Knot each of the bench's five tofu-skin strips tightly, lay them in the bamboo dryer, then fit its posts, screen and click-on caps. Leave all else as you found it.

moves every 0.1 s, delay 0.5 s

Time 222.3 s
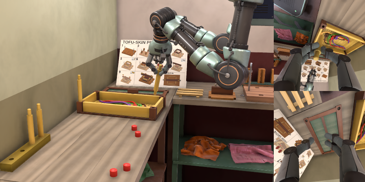C516 R529574676485598508452500412028t500477646i512522647m488522647e602546636 L520567574498591542400500496006t500511644i512492645m488485646e577557513

hold
hold
L502506499
L503512499499500500500
L503515499m500525487
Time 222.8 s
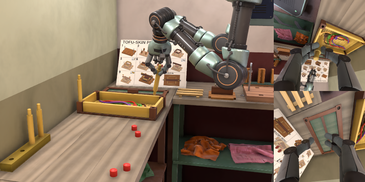C516 R529573675485598508452500412028t500477646i512522647m488522647e602546635 L521566574498591542400500496006t500511644i512492645m488485646e577557513

L502513500499500500500
L501507500499500500500
hold
hold
hold
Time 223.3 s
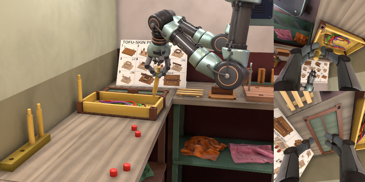C516 R528573676485598508452500412028t500477646i512522647m488522647e602546636 L520569574498591542400500496006t500511644i512492645m488485646e579557513

hold
L500502500496499501500
L500505500492499502500
L500505501491499504500t500480490i500510496
L501504501492499505500
L501504500495499503500
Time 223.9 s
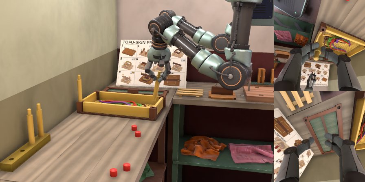C516 R528574676485598508452500412028t500477646i512522647m488522647e602546636 L520573574498591541400500496006t500511644i512492645m488485646e581557514

L501504499498500500500
L500504498499500499500
L500504498499500498500
L501505500
L501505500
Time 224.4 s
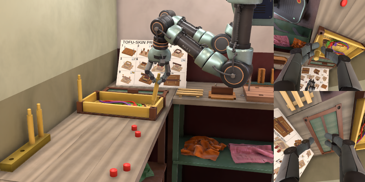C516 R528574676485598508452500412028t500477646i512522647m488522647e602546636 L520576574494595530400495495006t500512645i512492645m488485646e587557527

L501506500
L501507499
hold
hold
hold
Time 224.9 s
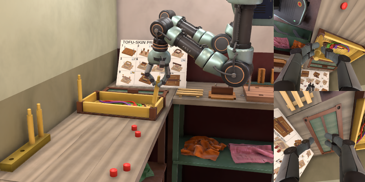C516 R528574676485598508452500412028t500477646i512522647m488522647e602546636 L520578574495596527400497495006t500512645i512492645m488485646e588557528

hold
L498507502t500477488i500510496m500527485
L496510504t500475486i500512495m500529484
L495511505t500474485m500529483
L494512506
